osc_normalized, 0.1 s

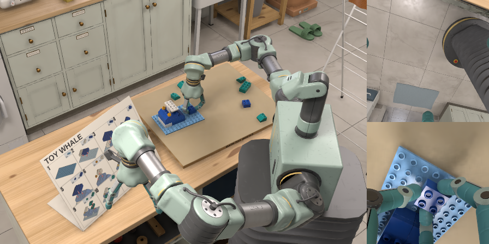R 411 -479 931, 6 -5 -100, -59 81 -8, 26, tips 0 -17 144, 21 9 146, -21 9 145. L 508 219 1199, 0 0 -100, 0 -100 0, 142, tips 0 82 147, 71 -41 147, -71 -41 147. Base. Camera 300 1015 2253, 7 -73 -68, -99 -10 1

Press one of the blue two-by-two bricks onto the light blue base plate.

[0.002, 0.007, 0.001, 0.000, 0.000, 0.000, 0.84, 0.000, 0.000, 0.000, 0.000, 0.000, 0.000, 0.000, 0.000, 0.000, 0.000, 0.000, 0.000, 0.000, 0.000, 0.000, -1.00, 0.000, 0.000, 0.000, 0.000, 0.000, 0.000, 0.000, 0.000, 0.000, 0.000, 0.000, 0.000]
